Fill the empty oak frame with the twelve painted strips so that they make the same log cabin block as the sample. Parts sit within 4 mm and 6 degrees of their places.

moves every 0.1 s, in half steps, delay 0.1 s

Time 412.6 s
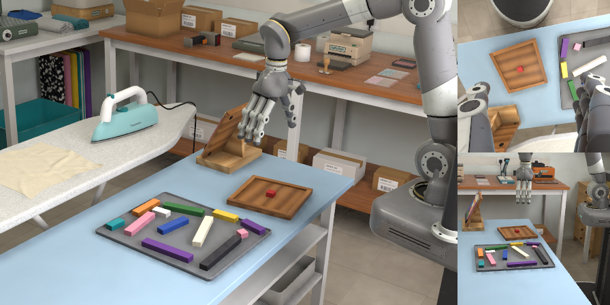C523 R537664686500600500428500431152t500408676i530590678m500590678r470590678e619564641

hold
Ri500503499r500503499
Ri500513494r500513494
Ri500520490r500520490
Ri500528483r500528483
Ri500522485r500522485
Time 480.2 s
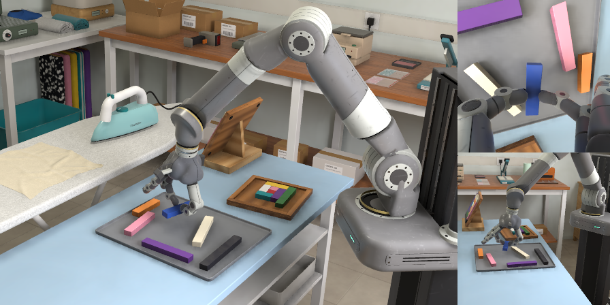C523 R476713654491599511437486576017t500478658i530614666m500518660r470610668e545579610

R607494570501560498500
R613500572499564497500
R614502574501566498500
R616502575501566498500
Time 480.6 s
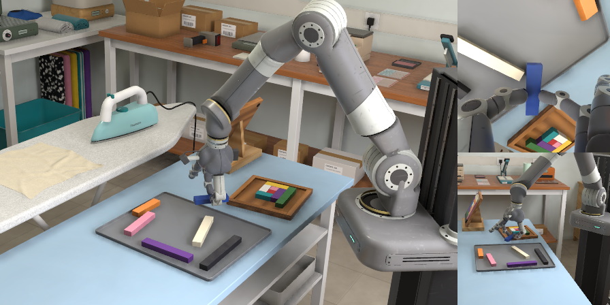C523 R499712669496599513478486597017t500478658i530614666m500518660r470610668e552574611

R614504574501566498500
R609512572501562498500
R601520565501556498500
R580520550501544498500
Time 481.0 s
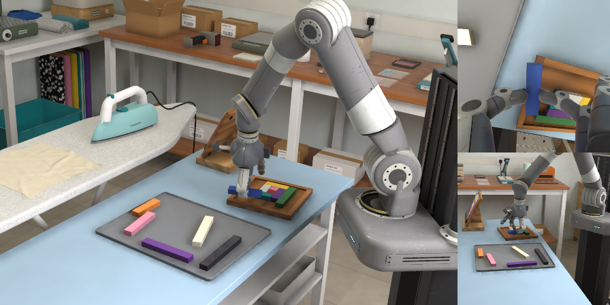C523 R524714685503599513526486596017t500478658i530614666m500518660r470610668e554573615

R549514531500526500500
R521508513501512498500
R507504504503504499500
R500500500
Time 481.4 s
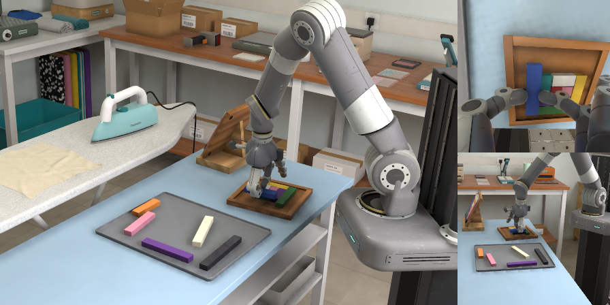C523 R533717691506599512543486589017t500478658i530614666m500518660r470610668e552575620

hold
hold
R498504499
R498510499
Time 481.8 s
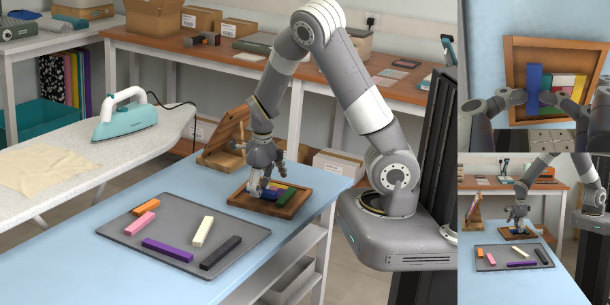C523 R533717691506599513543486589017t500478658i530614666m500518660r470610668e552575620

R500512500
R500514500
R502514501
R504514501
